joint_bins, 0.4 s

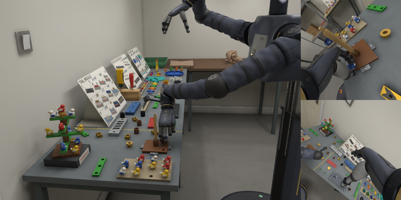R joints 116 53 -75 119 87 -98 64, 458 -196 1301, 0 0 -100, 100 0 0, 96, tips 15 -12 123, 21 106 124, 4 106 125, -13 107 122, -28 104 102. L joints 61 0 -89 57 42 -104 138, 552 54 831, -4 0 -100, -20 -98 1, 26, tips 15 -26 124, 24 -67 125, 6 -67 125, -10 -41 63, -21 -40 57. Torso joints 772. Base. Camera 651 1128 1374, -4 -95 -31, -100 5 -3

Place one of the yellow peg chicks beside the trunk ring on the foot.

128 127 128 128 128 128 128 255 128 128 128 128 128 128 128 128 128 128 128 128 128 128 128 141 144 131 163 136 111 126 72 128 128 128 128 127 128 128 127 128 128 128 130 128 128 129 127 128 128 128
